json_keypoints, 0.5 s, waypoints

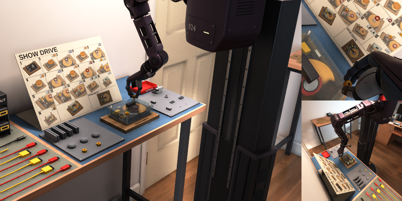R 35 -464 76, -2 -2 -100, 51 -86 0, 9, tips 12 27 105, 20 47 105, 6 50 105, -9 36 47, -19 35 43. Base. Camera 859 833 754, -52 -74 -41, -83 55 6
{"arm": {"points": [38.1, -461.4, 195.5, 27.8, -451.2, 75.5, 42.7, -476.1, 75.6], "thumb": [12.3, 26.6, 104.6], "index": [20.2, 47.0, 105.2], "middle": [5.5, 49.6, 105.1], "ring": [-9.0, 36.0, 47.1], "little": [-18.7, 35.1, 42.8]}, "base": [0.0, 0.0, 0.000]}

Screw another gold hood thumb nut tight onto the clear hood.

{"arm": {"points": [38.7, -460.5, 194.9, 25.5, -449.6, 74.9, 45.4, -477.6, 75.0], "thumb": [12.4, 22.9, 104.5], "index": [20.2, 50.4, 104.9], "middle": [5.6, 52.9, 105.0], "ring": [-8.2, 35.6, 47.5], "little": [-18.2, 35.1, 42.5]}, "base": [-0.1, 0.0, 0.000]}
